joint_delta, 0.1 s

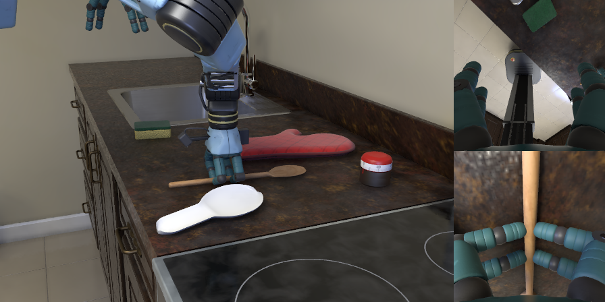R joints -4 68 -30 100 -121 63 163, 338 -405 -10, 0 -1 -100, 77 64 -1, 5, tips 19 -10 107, 19 11 106, -19 11 107, -19 -10 107. L joints 122 -8 -125 72 -44 69 -30, 469 -68 296, 0 0 -100, 0 -100 0, 112, tips 19 66 131, 19 -66 131, -19 -66 131, -19 66 131. Torso joints 905. Camera -512 -791 406, 86 38 -34, 41 -91 0

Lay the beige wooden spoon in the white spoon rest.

R500500500499501500499495t500509493i500485489m500485489r500514489 L499499500497500502499500
